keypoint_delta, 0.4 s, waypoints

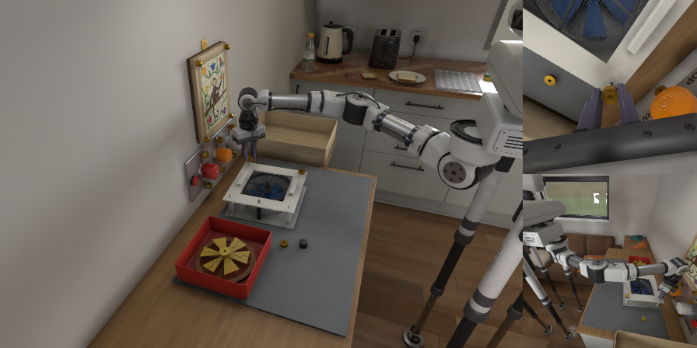R -47 671 1089, 0 100 0, -86 0 -51, 22. Base. Camera 798, 0 57 82, 100 0 0

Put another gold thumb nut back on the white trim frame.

R500502501481500489519500512 B500500500
